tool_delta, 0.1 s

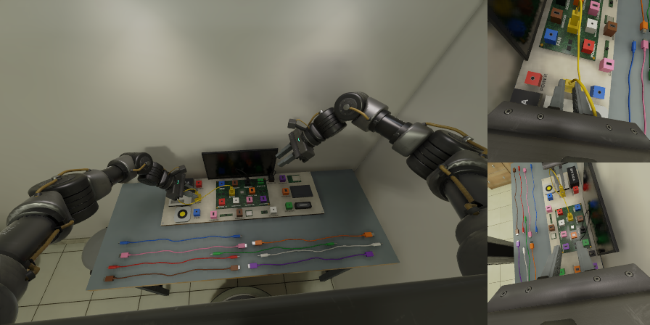R 136 569 460, -61 79 -5, -8 0 100, 29. L -215 765 429, 60 80 5, 8 0 -100, 16. Base. Head -5 52. Camera 826, 0 79 62, 100 0 0

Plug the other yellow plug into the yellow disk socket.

R500501500 L496500506500500500484
